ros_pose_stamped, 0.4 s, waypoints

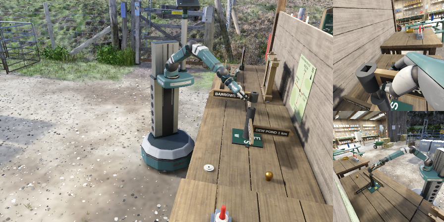R 856 161 306, 47 62 -62, 79 -61 0, 8, tips 15 35 124, 21 58 125, 3 58 125. Base. Camera 1991 -923 931, -82 37 -44, 41 91 1
pose: {position: {x: 0.8561, y: 0.1611, z: 0.3058}, orientation: {x: -0.807, y: -0.399, z: -0.390, w: 0.194}}
gripper: {position: 0.0082}
thumb: {thumb_x: 0.0147, thumb_y: 0.0347, thumb_z: 0.1242}
index: {index_x: 0.0210, index_y: 0.0577, index_z: 0.1251}
middle: {middle_x: 0.0034, middle_y: 0.0582, middle_z: 0.1249}
base: {forward: 0.0000, left: 0.0000, turn_left: 0.000}

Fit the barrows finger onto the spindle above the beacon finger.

pose: {position: {x: 0.8548, y: 0.1615, z: 0.3022}, orientation: {x: -0.806, y: -0.399, z: -0.391, w: 0.196}}
gripper: {position: 0.0000}
thumb: {thumb_x: 0.0221, thumb_y: 0.0628, thumb_z: 0.1120}
index: {index_x: 0.0200, index_y: 0.0410, index_z: 0.1179}
middle: {middle_x: 0.0042, middle_y: 0.0494, middle_z: 0.1208}
